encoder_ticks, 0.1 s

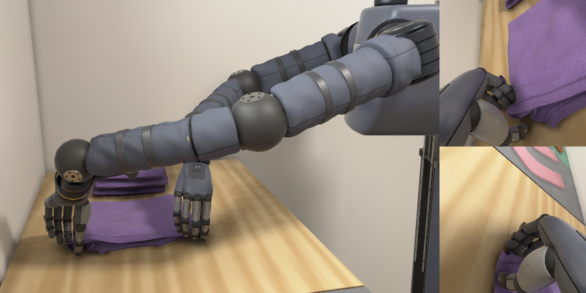R joints 71 -3 -94 71 85 -45 -27, 461 207 816, 7 2 -100, -10 100 1, 37, tips 14 19 125, 21 72 125, 4 71 125, -12 71 121, -28 74 109. L joints 70 32 -75 37 112 -58 -73, 699 281 816, 8 2 -100, -47 88 -2, 35, tips 15 -22 124, 21 -74 125, 4 -71 125, -12 -71 122, -28 -72 109. Torso joints 669. Base. Camera 348 1184 1226, 7 -97 -23, -100 -7 -2
2857,2017,981,2859,3017,1531,1742,37,14,19,125,21,72,125,4,71,125,-12,71,121,-28,74,109,2841,2410,1194,2471,3321,1389,1221,35,15,-22,124,21,-74,125,4,-71,125,-12,-71,122,-28,-72,109,669,0,0,2048

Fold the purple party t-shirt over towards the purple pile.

2852,2017,982,2856,3019,1534,1736,27,15,25,124,21,68,125,4,66,125,-12,67,121,-28,70,109,2841,2405,1193,2462,3320,1386,1217,28,15,-25,124,21,-70,125,4,-66,125,-12,-66,122,-28,-67,109,669,0,0,2048
